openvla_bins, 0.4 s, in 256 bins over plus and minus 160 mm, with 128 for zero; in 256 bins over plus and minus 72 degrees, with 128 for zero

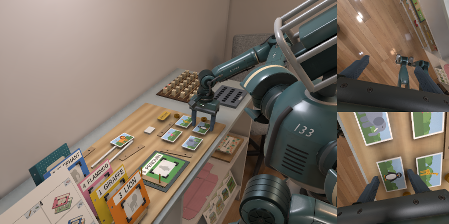R 142 55 1513, -3 87 49, -88 -25 39, 69. L 128 306 607, -2 87 49, -28 -48 83, 110. Base. Camera 827, 2 -87 -49

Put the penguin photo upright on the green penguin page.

128 130 129 128 128 128 67 128 128 128 128 128 128 255 128 128 128
